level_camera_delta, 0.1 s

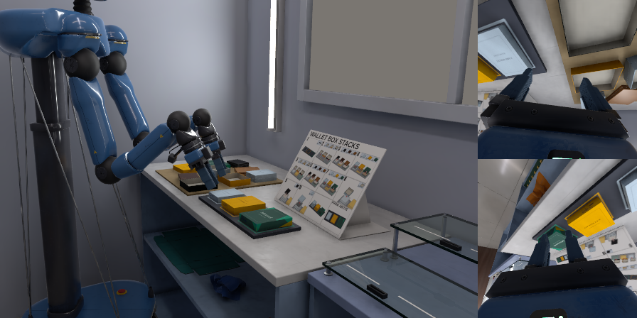R -84 384 1391, 48 88 -8, 18 0 98, 32. L -64 422 1733, 35 94 1, -2 0 100, 93. Base. Camera 513, 0 21 98, 100 -1 0

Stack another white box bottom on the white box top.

R500500500 L496497533500517498500 B500500500
